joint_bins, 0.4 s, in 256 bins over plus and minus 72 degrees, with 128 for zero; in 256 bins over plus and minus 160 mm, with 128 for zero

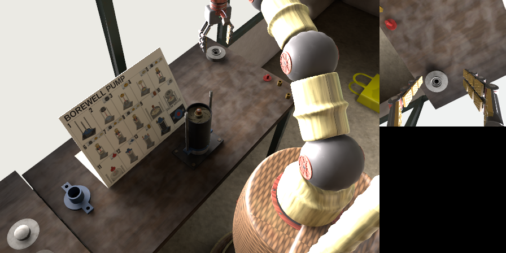R joints 42 54 19 50 0 58 -6, 608 -522 114, -2 1 -100, 58 81 0, 102. Torso joints 256. Base. Camera 82 470 1060, 33 -49 -81, -84 -55 -1

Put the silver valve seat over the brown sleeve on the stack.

130 149 118 109 128 136 131 196 128 128 128 128
